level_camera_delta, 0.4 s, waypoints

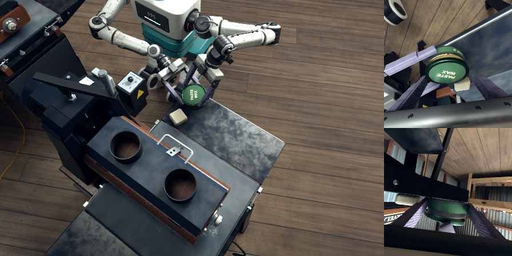R 0 1070 700, 64 31 -70, 74 0 67, 105. L 8 1028 680, -43 86 -28, 55 0 -84, 114. Camera 1914, 0 90 45, 100 0 0

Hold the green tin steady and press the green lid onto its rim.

R500500500500500500490 L509501505499500501490
